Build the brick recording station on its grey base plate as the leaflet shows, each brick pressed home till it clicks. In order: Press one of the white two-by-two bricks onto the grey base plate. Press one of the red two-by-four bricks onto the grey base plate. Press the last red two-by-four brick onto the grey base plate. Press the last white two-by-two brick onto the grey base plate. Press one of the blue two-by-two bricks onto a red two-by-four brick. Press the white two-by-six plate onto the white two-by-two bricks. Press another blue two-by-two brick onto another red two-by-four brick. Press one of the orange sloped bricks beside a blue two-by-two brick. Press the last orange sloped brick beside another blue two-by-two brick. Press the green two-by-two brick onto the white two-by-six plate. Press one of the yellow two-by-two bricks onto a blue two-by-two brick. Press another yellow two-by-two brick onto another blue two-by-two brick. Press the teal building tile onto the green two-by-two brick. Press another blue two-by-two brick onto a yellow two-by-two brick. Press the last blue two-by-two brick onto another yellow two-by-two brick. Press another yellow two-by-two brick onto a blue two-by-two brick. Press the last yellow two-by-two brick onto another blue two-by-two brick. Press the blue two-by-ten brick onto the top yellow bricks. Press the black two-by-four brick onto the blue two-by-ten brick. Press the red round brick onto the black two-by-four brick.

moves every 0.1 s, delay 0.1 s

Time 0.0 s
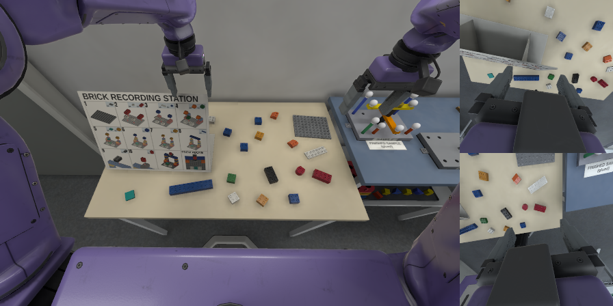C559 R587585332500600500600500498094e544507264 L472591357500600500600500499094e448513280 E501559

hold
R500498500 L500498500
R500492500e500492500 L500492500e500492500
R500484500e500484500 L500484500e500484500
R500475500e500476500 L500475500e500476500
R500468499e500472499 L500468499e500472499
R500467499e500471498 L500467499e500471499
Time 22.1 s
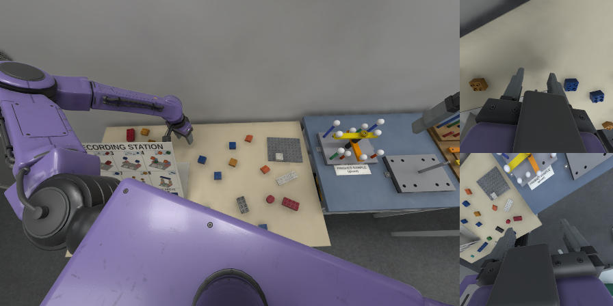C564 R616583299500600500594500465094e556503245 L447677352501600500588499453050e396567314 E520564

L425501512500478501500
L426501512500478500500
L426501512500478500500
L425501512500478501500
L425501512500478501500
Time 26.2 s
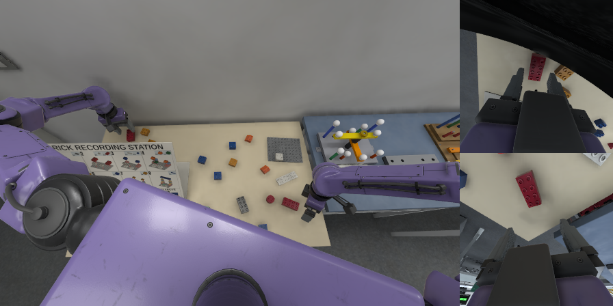C564 R574672275510598482553510584094e619557257 L378678364500600500597500522050e382573297 E520564

R481501515513497507500e511517486
R487500511510498505500e508512489
R492500506e505508493
hold
R499500501
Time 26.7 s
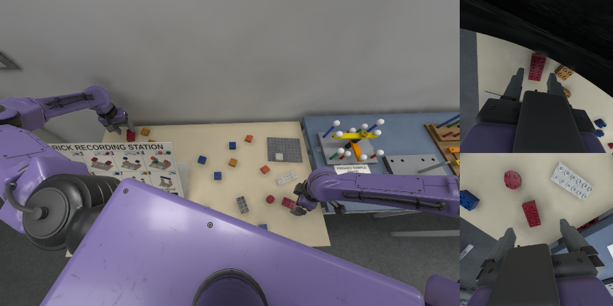C564 R566673281501600499548500588094e623564252 L378678364500600500597500522050e382573297 E520564

hold
hold
R498504499500498500460
R495509498500496500460
R492513498500494500460
R492514498500493500486
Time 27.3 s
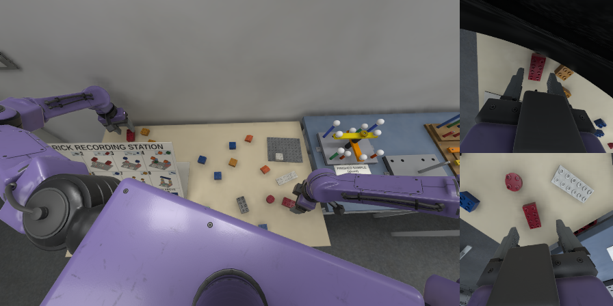C564 R565674281500600500546500589064e623565253 L378678364500600500597500522050e382573297 E520564

R494510498
hold
hold
hold
hold
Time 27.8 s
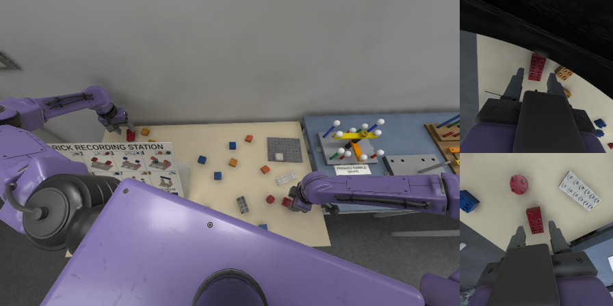C564 R563678280500600500541500591050e621567256 L378678364500600500597500522050e382573297 E520564

R500505500
R500511500
R500519499
R500523499
R500523499
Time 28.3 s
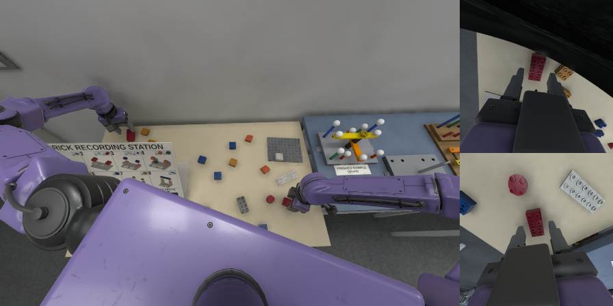C564 R563682280500600500541500591050e621569257 L378678364500600500597500522050e382573297 E520564

R500519500e498516502
R500512500e500510500
hold
R500502499
R500501500500500500460
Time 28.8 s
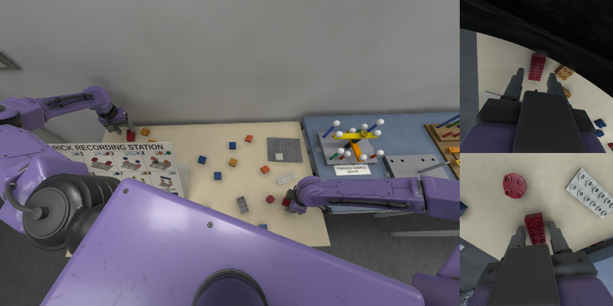C564 R563688280500600500541500591050e619574259 L378678364500600500597500522050e382573297 E520564

R500500500500500500460
R500500500500500500465
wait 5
R501493501
R501485503500501500500
R504478514500507500500
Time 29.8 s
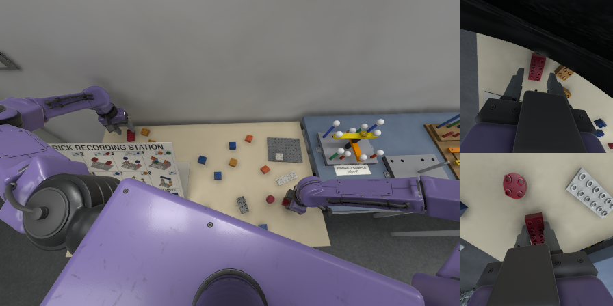C564 R563688280500600500541500591030e619574258 L378678364500600500597500522050e382573297 E520564

R507475527500514500500
R512478544500522500500e498484503
R515484556500527500500e495492507
R517490564500530500500
R518494566500532501500
